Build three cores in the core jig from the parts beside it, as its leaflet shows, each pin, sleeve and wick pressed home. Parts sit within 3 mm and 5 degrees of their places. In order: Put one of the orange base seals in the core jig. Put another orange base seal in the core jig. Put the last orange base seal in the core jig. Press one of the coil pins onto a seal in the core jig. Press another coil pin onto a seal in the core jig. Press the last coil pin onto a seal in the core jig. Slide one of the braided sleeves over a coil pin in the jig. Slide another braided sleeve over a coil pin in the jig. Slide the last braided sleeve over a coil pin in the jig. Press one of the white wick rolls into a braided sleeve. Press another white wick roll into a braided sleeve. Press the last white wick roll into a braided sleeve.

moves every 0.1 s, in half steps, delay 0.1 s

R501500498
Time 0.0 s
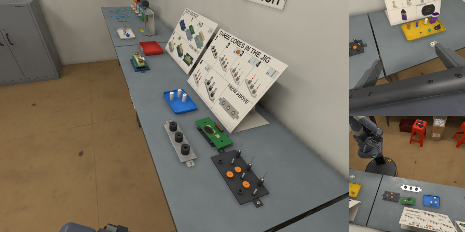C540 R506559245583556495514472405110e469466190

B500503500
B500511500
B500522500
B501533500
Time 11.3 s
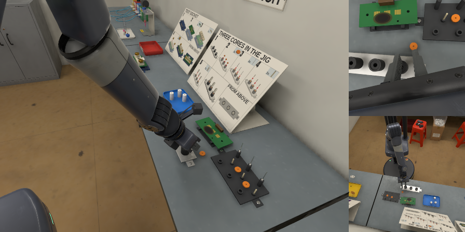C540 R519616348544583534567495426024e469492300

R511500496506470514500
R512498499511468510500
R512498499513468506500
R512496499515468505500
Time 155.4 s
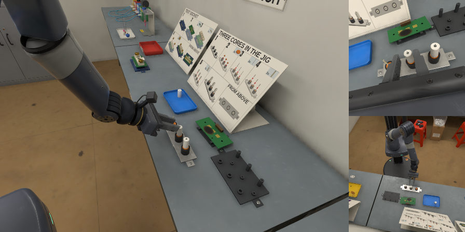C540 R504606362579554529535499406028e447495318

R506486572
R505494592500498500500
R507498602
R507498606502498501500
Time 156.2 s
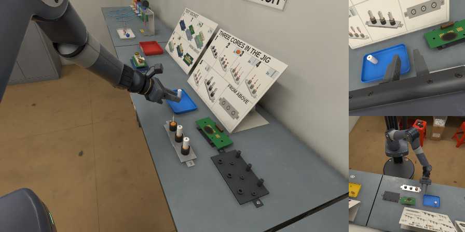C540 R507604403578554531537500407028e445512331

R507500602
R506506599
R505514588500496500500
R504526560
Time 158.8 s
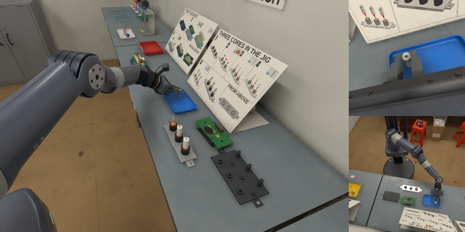C540 R511620435578554533539500408017e446551343

R499444497
R499422497
R499418488
R496430462
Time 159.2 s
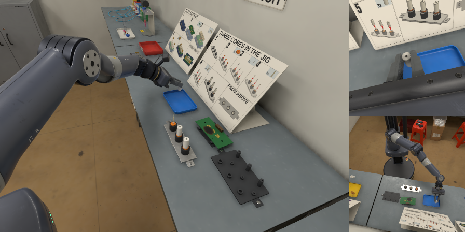C540 R511606435577554533539500408017e446538341

R491448433500502500500
R487468409500504500500
R487484397500504500500
R488492394500504500500
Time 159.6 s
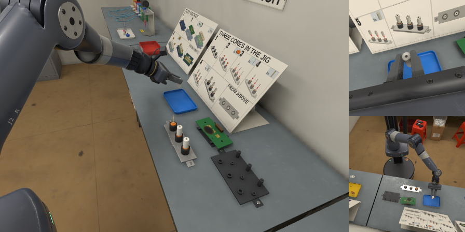C540 R508598417578554532538500408017e445516333

R488492394
R488494394500504500500
R488496394
R488498398500504500500
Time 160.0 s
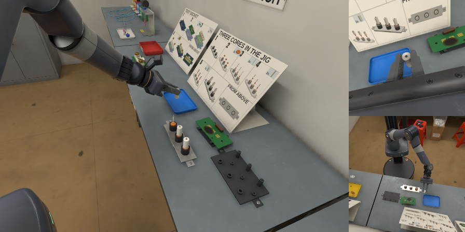C540 R506597393578554531536500407017e444501324

R487502409
R490510430
R496516453498502499500
R499514475
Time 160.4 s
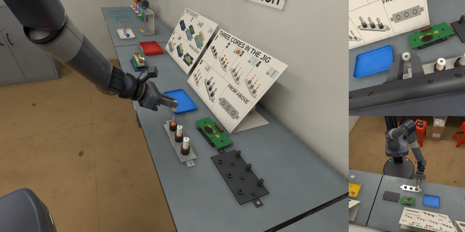C540 R503599378579554529535499406017e444496319

R500504491500502500500
hold
hold
hold
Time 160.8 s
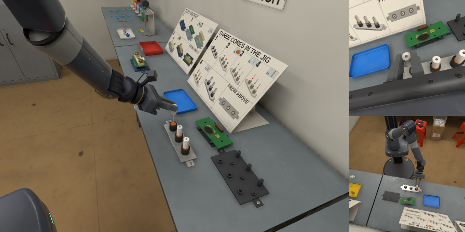C540 R503600377579554528534499406017e444496319

R499504497
R499508497
R499510497
R501510498
R501518498
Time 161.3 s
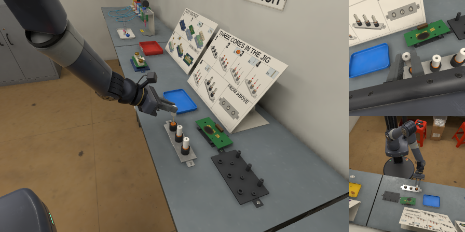C540 R503602377579554528534499406017e444498321

R499524497
R499530497
R499528497
R500528496
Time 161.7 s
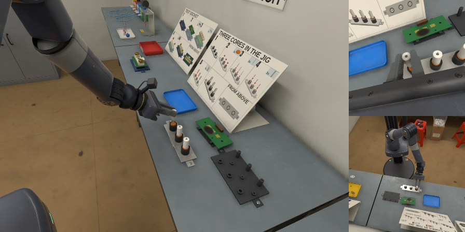C540 R503608377579554528534499406017e445502324

R499526497
R499522497
R501514498
R501512498
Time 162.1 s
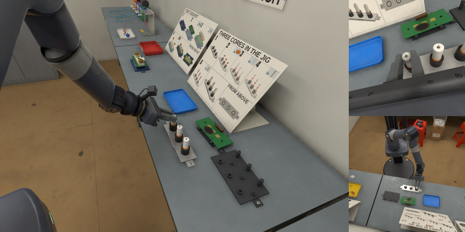C540 R503612377580553529534499406017e445505326

hold
hold
R501508498
R501504498498500504515
R501502498498500504511
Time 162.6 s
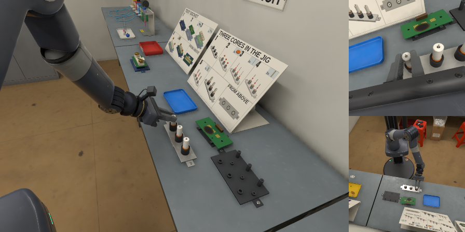C540 R503612377580553528534499406017e445505326

hold
hold
hold
hold
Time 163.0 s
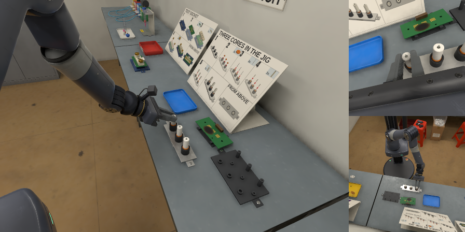C540 R503612377579554528534499406022e445505326

R501498498502500501500
hold
hold
R499498497
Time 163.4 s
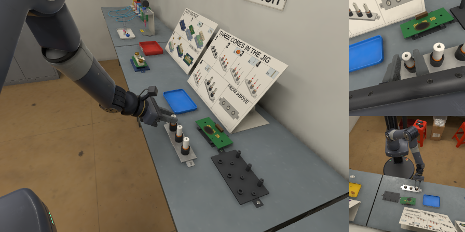C540 R503613377579554528534500406028e446505326

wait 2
R486486493
R469472487
R453460481
R444454479500500500540
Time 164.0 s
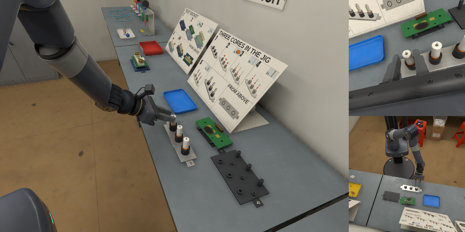C540 R499609376579554528534500406028e441500323

R438450476500500500540
R443452476500500500539
R455462482
R470474487
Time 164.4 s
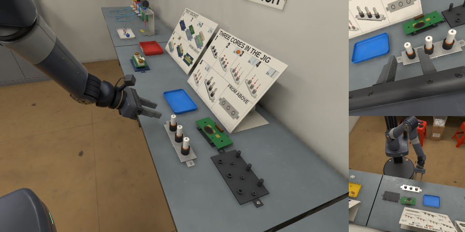C540 R486599371579554529534500406053e433491317

R484486492
hold
hold
hold
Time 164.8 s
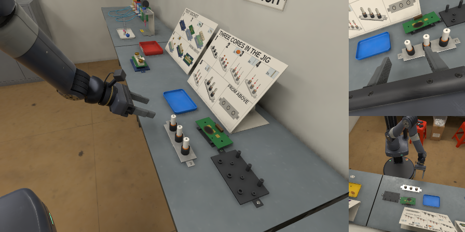C540 R483596370579554529534500406070e431489315

hold
hold
hold
hold
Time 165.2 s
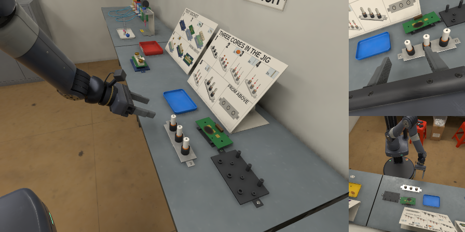C540 R483596370579554529534500406070e431490315

hold
hold
hold
hold
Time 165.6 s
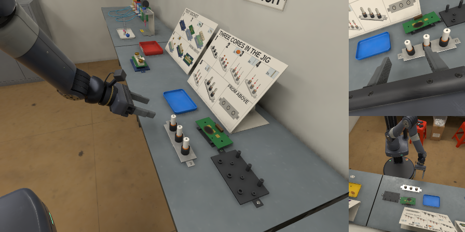C540 R483596370579554529534500406070e431490315

done
